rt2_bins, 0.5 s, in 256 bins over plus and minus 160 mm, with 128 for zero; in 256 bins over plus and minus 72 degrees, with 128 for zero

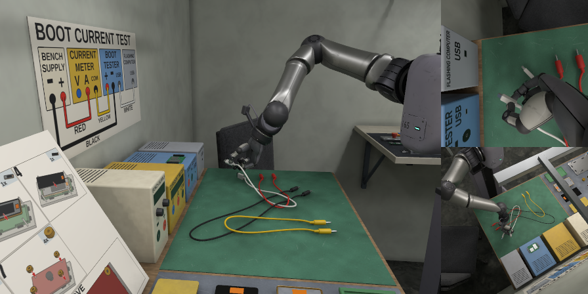R 525 -219 882, 87 18 -46, -32 -48 -81, 0, tips 15 30 90, 16 45 92, 5 38 53, -8 36 47. Base. Camera 617 734 1200, -7 -96 -26, -100 7 -1

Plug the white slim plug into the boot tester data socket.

0 149 142 125 166 114 154 253 129 131 126 129 126 126 128 128 128 128 128 128 128 128 128
